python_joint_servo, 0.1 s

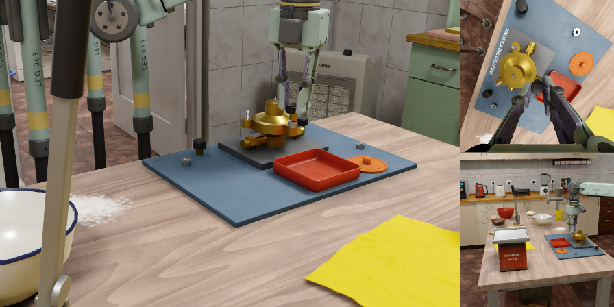R joints -58 111 85 99 68 92 -155, 723 49 114, 0 0 -100, 92 40 0, 21. Torso joints 500. Camera 1341 -631 371, -70 61 -36, 65 76 2
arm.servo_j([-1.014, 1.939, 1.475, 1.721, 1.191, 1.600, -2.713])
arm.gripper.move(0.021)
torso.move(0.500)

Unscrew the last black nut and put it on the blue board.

arm.servo_j([-1.018, 1.960, 1.493, 1.721, 1.174, 1.580, -2.877])
arm.gripper.move(0.017)
